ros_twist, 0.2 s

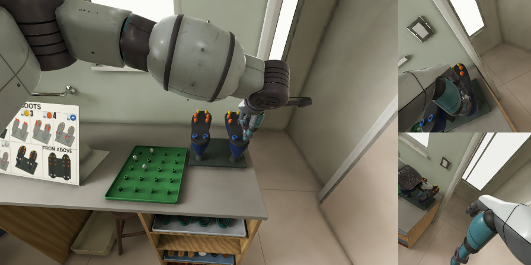R 468 -432 470, 0 0 -100, 100 0 0, 119, tips 21 -14 152, 30 130 154, 6 130 155. L 710 -142 176, 2 2 -100, -100 -5 -2, 3, tips 20 -41 153, 25 -72 154, 9 -56 79. Base. Head 3 36. Camera 243 5 514, 81 4 -59, 5 -100 0

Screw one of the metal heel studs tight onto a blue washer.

right_twist: {linear: {x: 0.000, y: 0.000, z: 0.000}, angular: {x: 0.00, y: 0.00, z: 0.00}}
right_gripper: {position: 0.119}
right_thumb: {thumb_x: 0.000, thumb_y: 0.000, thumb_z: 0.000}
right_index: {index_x: 0.000, index_y: 0.000, index_z: 0.000}
right_middle: {middle_x: 0.000, middle_y: 0.000, middle_z: 0.000}
left_twist: {linear: {x: 0.002, y: -0.002, z: 0.000}, angular: {x: 0.01, y: 0.00, z: -1.76}}
left_gripper: {position: 0.000}
left_thumb: {thumb_x: 0.005, thumb_y: -0.004, thumb_z: 0.001}
left_index: {index_x: 0.000, index_y: -0.005, index_z: 0.001}
left_middle: {middle_x: 0.000, middle_y: 0.000, middle_z: 0.000}
cmd_vel: {linear: {x: 0.000, y: 0.000}, angular: {z: 0.00}}
head: {pan: 0.00, tilt: 0.00}
